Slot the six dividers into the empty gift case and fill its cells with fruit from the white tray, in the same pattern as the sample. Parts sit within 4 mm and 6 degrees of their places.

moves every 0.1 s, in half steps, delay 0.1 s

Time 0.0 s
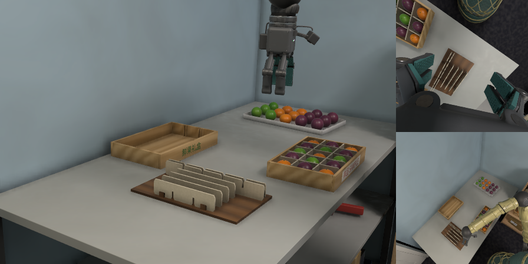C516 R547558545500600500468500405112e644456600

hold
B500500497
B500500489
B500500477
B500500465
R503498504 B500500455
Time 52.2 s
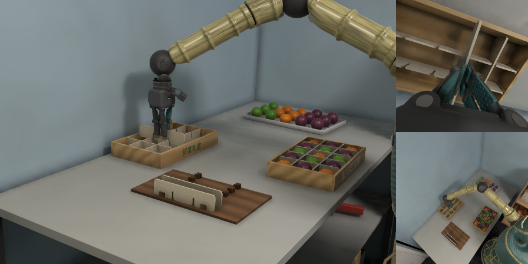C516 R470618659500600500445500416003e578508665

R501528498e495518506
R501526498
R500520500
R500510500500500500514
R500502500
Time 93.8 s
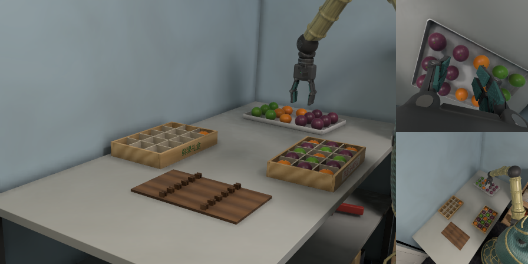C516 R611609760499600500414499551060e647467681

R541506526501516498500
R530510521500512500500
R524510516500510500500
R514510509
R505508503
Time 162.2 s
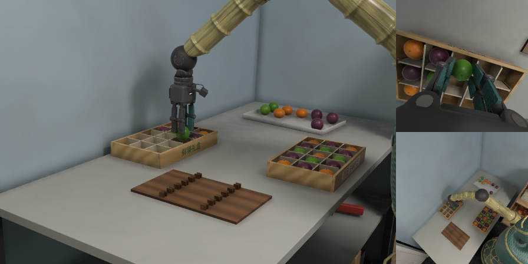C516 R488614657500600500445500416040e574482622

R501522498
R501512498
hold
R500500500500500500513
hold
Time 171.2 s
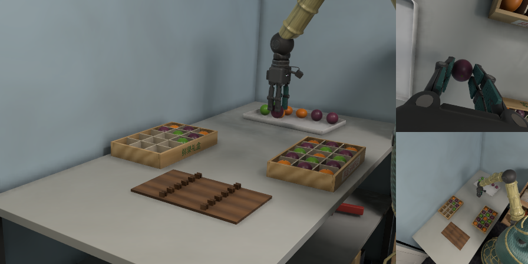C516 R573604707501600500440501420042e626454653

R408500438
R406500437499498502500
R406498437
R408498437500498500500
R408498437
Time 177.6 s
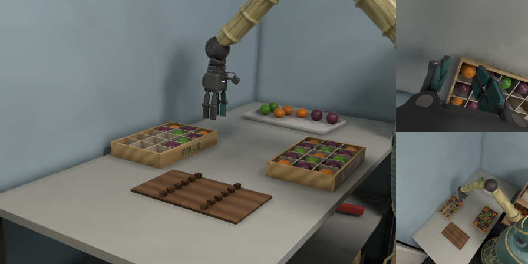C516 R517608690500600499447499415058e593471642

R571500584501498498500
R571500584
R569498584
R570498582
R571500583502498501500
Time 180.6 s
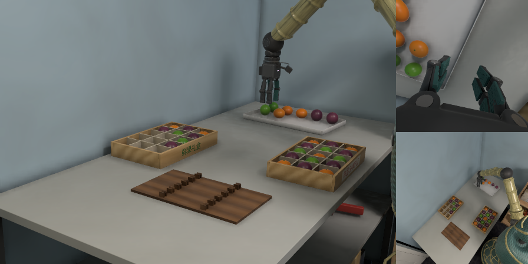C516 R575608760500600500450500413061e632476685

B500500480
R503498499 B500500463
R508498502 B500500453
B500500454
B500500467
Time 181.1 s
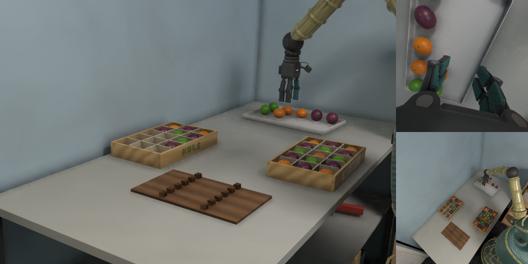C516 R601608770500600500441500419061e647476688

B500500484
R492498494
hold
hold
R502498501
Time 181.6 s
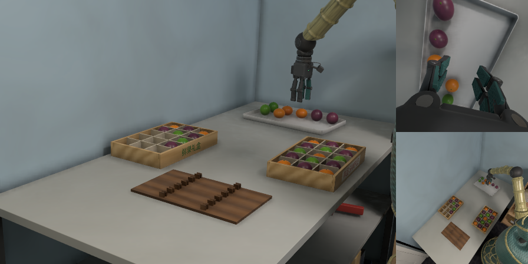C516 R610608772500600500438500422061e656476689

hold
hold
hold
hold
hold
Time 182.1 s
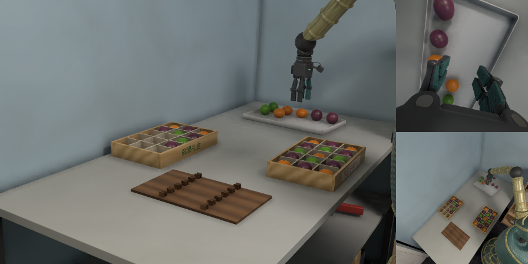C516 R610608772500600500438500422061e656476690

R498500508
R495498520
R490498540
R487500556
R484502572
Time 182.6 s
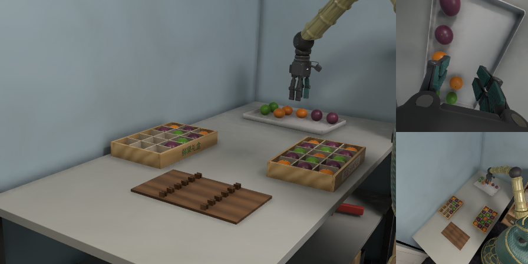C516 R609608778500600499438500422061e655479692

R485502579
R484502576
R486506566
R488510554
R490514544
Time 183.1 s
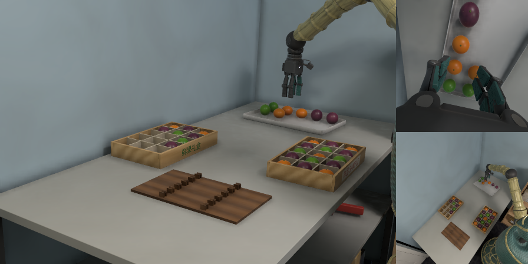C516 R605609796500600499438499422061e651494702

R493516530
R493518519
R498514510
R499508502
hold
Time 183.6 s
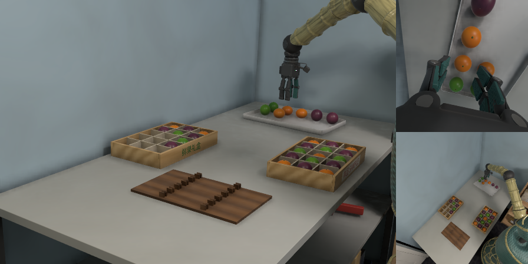C516 R603614804500600499438499422061e648504706

R499498497
hold
hold
R499508497
R498518495
R498530495
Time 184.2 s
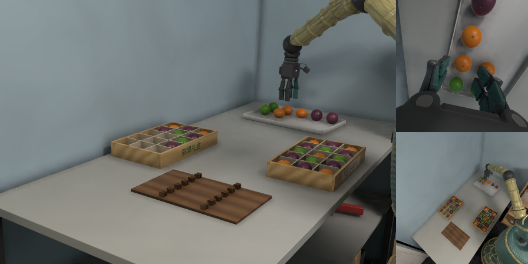C516 R603614804500600500438499422061e648504706

R498540495
R499540497
R499532497
R501520498
R501510498
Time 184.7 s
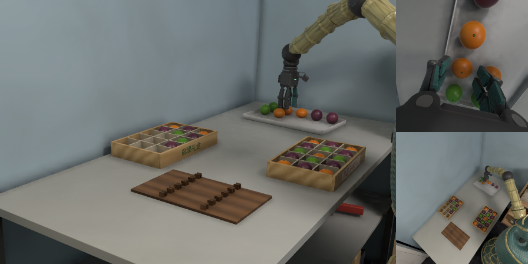C516 R603624804500600499438499422061e647508708

hold
R499500497
R499498497
hold
hold
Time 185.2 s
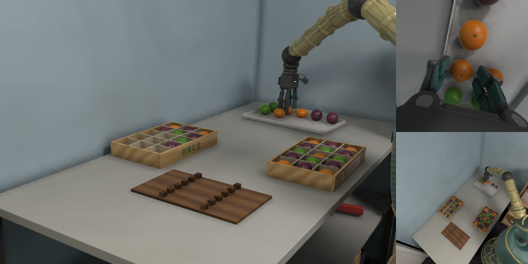C516 R603626804500600499438499422061e646509708

hold
R500498500500500500482
hold
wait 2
R499498497
R499498497500500500497
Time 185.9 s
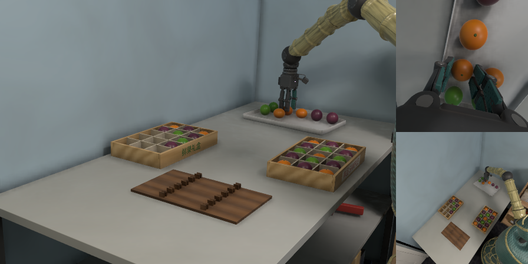C516 R603626804500600499438499422045e646510709

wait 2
R501488498
R501476498
R499454497
R496434494
R483420481
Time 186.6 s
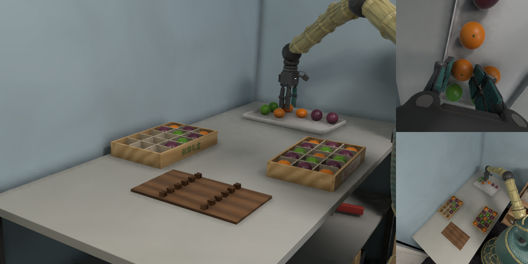C516 R603621804500600499438499422045e647507707

R466420464
R447440444
R432464428501498498500
R427486421
R425494420500498500500
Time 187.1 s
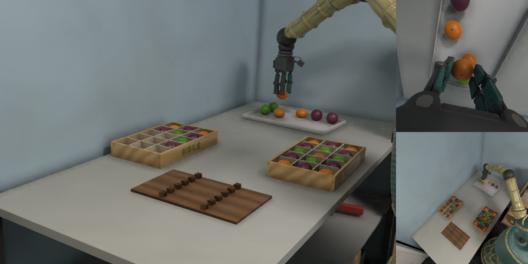C516 R592605792500600500438500421045e643493698

R425500420
R423498419
R423496419500498500500
R425496420
R425498420
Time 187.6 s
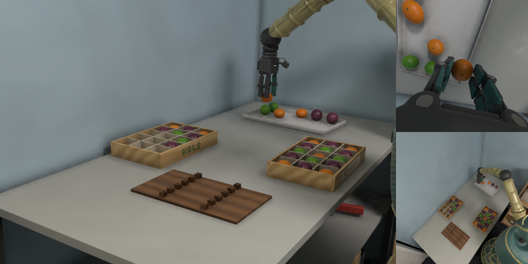C516 R572605771500600500439500421045e632485687

R425498420497498501500
R425498420
R425498420500498500500
R427498421500498500500
R426498418
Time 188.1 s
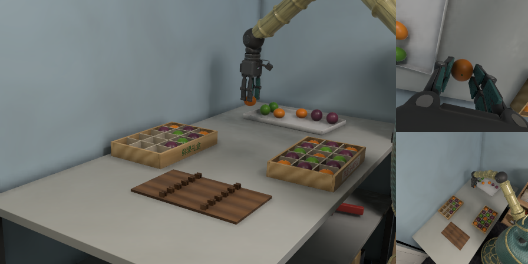C516 R552604750500600500440500420045e619481675

R425498420
R425498420500498500500
R425498420
R427498421499498502500
R424500422
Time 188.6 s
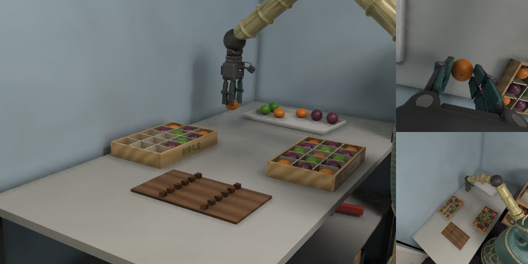C516 R532604729500600500441500419045e607480663

R424498422500498500500
R425498420
R425498420
R425500420499498502500
R427500421
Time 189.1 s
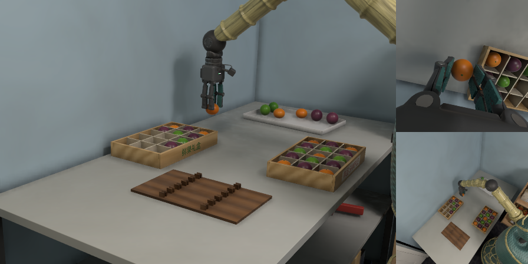C516 R512604707500600500443500418045e595483650

R427498421
R425498420500498500500
R424500422
R426500423
R434500429499498502500
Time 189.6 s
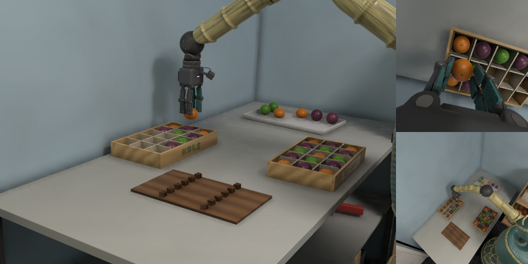C516 R492604686501600500444500417045e584488638

R441504437
R448508446
R459514456
R471518468
R481520480
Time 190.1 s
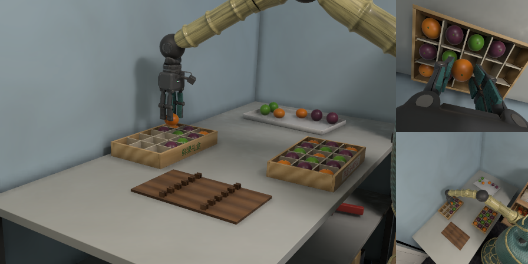C516 R476606670500600500445500417045e576496629

R492518489
R497512496
hold
hold
hold
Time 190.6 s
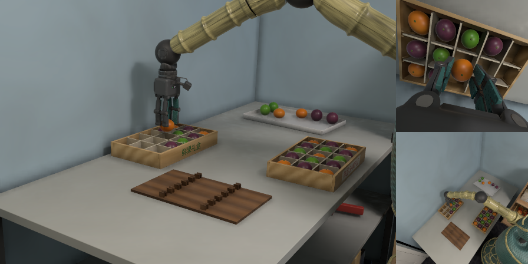C516 R474610667500600500445500417045e574499628

hold
hold
hold
R502500501
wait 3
R499506497
R500514496
R500526496
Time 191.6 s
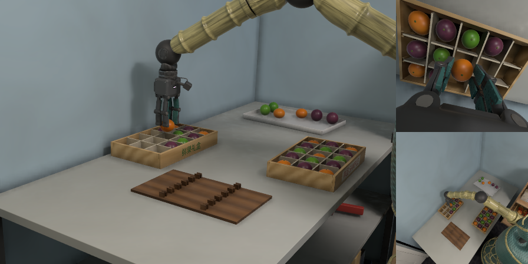C516 R474611667500600500445500417045e574499628

R502534496
R501536498
R501528498
R500518500
R500510500
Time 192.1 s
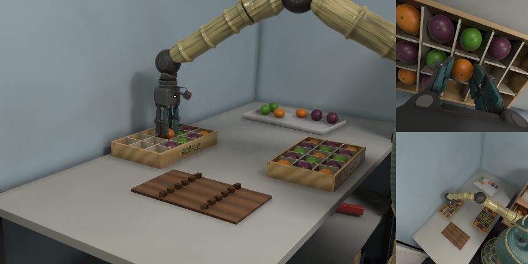C516 R474619667500600500445500417045e572503629

hold
R501500498500500500514
hold
hold
hold
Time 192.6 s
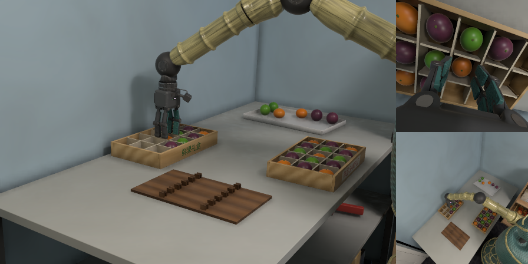C516 R474620666500600500445500417059e572504629

hold
hold
R500488500
R502476501
R506456507
R512444517
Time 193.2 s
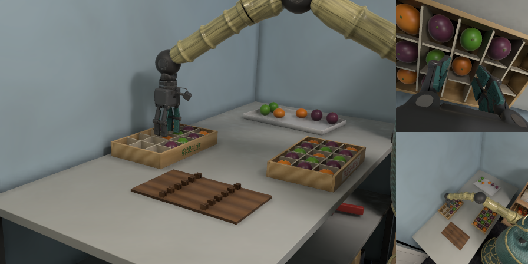C516 R474618667500600500445500417059e572502629

R533452542
R556472569
R565486586
R570494591500502500500
R569498588
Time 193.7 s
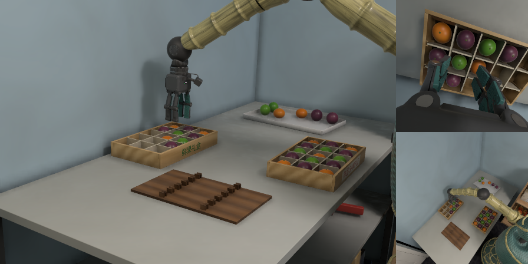C516 R485608680500600500445499417059e580493636

R569498588501502498500
R570500591
R569500588
R569498588500502500500
R569498588
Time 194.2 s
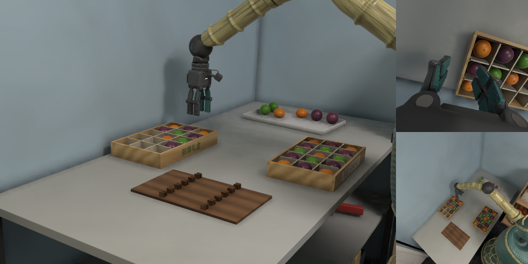C516 R503608704500600500443500417059e590489650

R569500588
R569500588501502498500
R569500588
R569498588
R571498589502502501500
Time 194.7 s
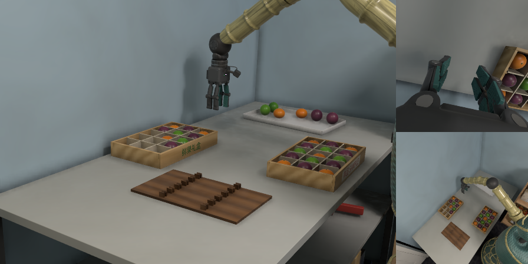C516 R522608728500600499442500419059e601488664

R569500588
R569500588
R567500587501502498500
R567498587
R570498586
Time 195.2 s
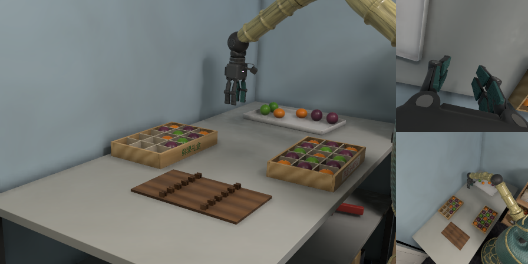C516 R540608753500600500441500419059e612490678

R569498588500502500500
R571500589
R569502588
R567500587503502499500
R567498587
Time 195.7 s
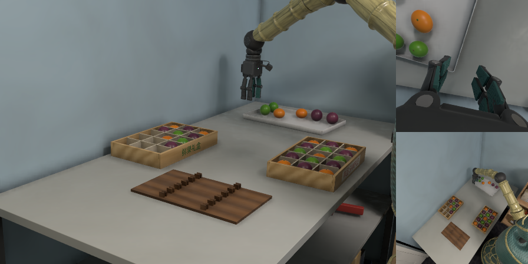C516 R559608777500600499440499420059e624497691

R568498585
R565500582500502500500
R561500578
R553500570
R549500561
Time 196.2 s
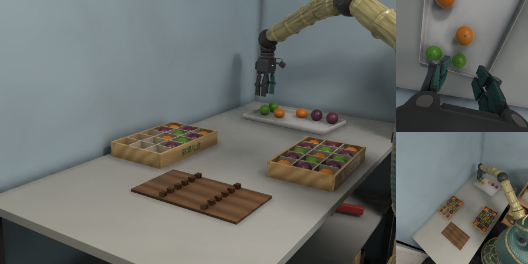C516 R577608800500600499438499421059e633508702

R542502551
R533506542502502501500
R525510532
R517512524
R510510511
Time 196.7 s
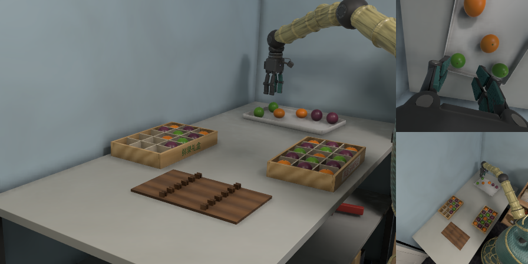C516 R587610813500600500438499422059e637519709

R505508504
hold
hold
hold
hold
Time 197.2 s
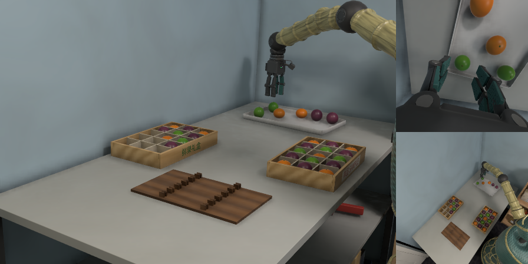C516 R589612815500600500438500422059e638522710

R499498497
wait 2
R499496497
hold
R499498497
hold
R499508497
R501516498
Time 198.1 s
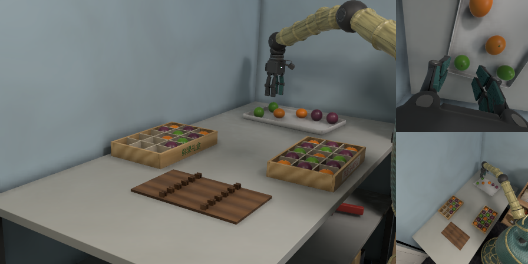C516 R588612815500600500438500422059e638521710

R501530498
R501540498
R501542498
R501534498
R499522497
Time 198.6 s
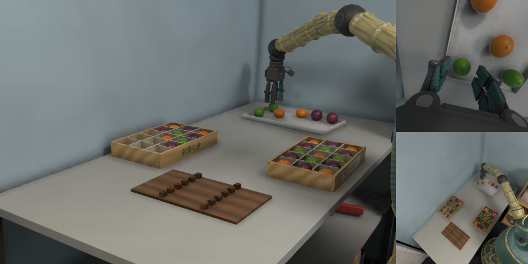C516 R588621815500600500438500422059e637526711

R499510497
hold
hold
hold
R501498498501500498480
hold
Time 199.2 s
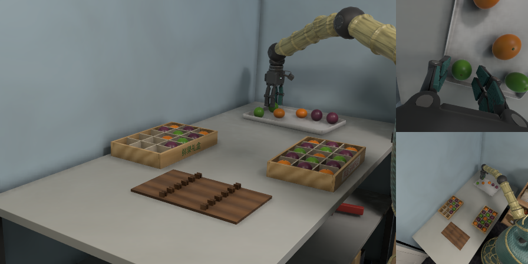C516 R588624815499600500438500422059e636527712

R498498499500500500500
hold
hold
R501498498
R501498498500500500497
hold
